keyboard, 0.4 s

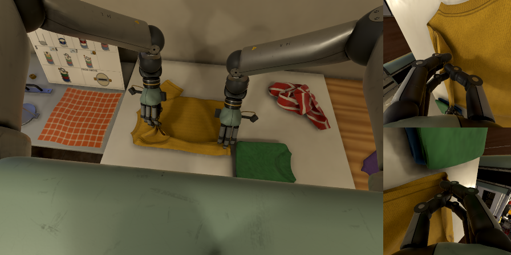R 132 623 233, -9 77 -63, -11 -63 -77, 0, tips 0 -2 144, 23 -5 143, 0 14 151, -23 -3 143. L -149 601 314, -5 85 -53, 36 51 78, 0, tips 0 3 142, 23 0 143, 0 -14 149, -23 0 144. Base. Head 6 64. Camera 1496, 0 90 43, 100 0 0

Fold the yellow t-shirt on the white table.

R> d1 f9 w8 k7 j1 L> f24 w18 k4 e2 l1
